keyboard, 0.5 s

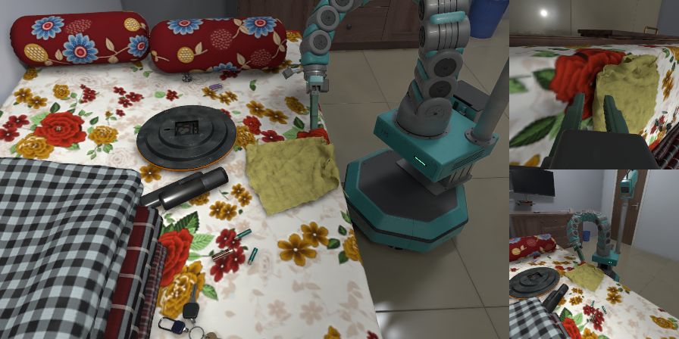R 170 733 928, -1 75 -67, -1 -67 -75, 24. Camera 771, -1 70 71, 100 1 0

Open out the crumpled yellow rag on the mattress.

> a26 r56 s12 i16 z8
